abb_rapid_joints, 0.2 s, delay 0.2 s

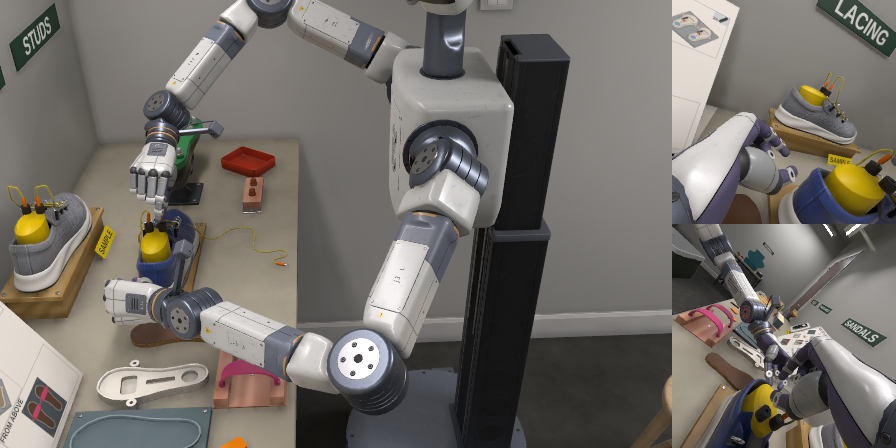R joints 119 13 -144 83 44 39 57, 579 60 176, 10 46 -88, -5 89 45, 7, tips 15 31 124, 16 63 125, 6 44 74, -10 40 66, -22 39 59. L joints 40 55 -55 99 49 -9 81, 633 164 95, 28 -87 -42, -96 -23 -17, 6, tips 15 -32 124, 15 -62 125, 6 -43 74, -10 -40 66, -21 -39 59. Torso joints 632. Base. Camera 272 1180 870, -2 -84 -54, -100 3 -1
T_ROB_R: MoveAbsJ [118.7,13.1,-143.7,83.2,43.7,39.2,57.4], vmax, fine, tool0;
T_ROB_R: g_MoveTo 7.2;
T_ROB_R: Set_thumb [15.3,31.0,124.2];
T_ROB_R: Set_index [15.6,62.6,125.4];
T_ROB_R: Set_middle [6.1,43.9,74.1];
T_ROB_R: Set_ring [-10.2,40.4,65.5];
T_ROB_R: Set_little [-21.6,38.8,59.5];
T_ROB_L: MoveAbsJ [40.2,54.7,-55.5,99.1,48.9,-9.0,80.5], vmax, fine, tool0;
T_ROB_L: g_MoveTo 5.8;
T_ROB_L: Set_thumb [15.3,-31.7,124.4];
T_ROB_L: Set_index [15.4,-61.7,125.2];
T_ROB_L: Set_middle [6.2,-43.4,74.2];
T_ROB_L: Set_ring [-9.5,-39.8,65.9];
T_ROB_L: Set_little [-21.2,-38.8,59.1];
Set_torso [632.0];
Set_base [0.0,0.0,0.0];

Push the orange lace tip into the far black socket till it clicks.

T_ROB_R: MoveAbsJ [117.8,13.2,-143.4,82.2,43.3,40.7,58.3], vmax, fine, tool0;
T_ROB_R: Set_thumb [15.5,31.1,124.2];
T_ROB_R: Set_index [15.1,63.1,125.6];
T_ROB_R: Set_middle [6.0,43.9,74.1];
T_ROB_R: Set_ring [-10.2,40.4,65.7];
T_ROB_R: Set_little [-20.8,39.0,59.4];
T_ROB_L: MoveAbsJ [40.2,54.7,-55.6,99.0,48.9,-8.9,80.5], vmax, fine, tool0;
T_ROB_L: g_MoveTo 5.7;
T_ROB_L: Set_thumb [15.4,-31.9,124.3];
T_ROB_L: Set_index [15.3,-61.9,125.2];
T_ROB_L: Set_middle [6.1,-43.5,74.0];
T_ROB_L: Set_little [-21.0,-38.7,59.1];
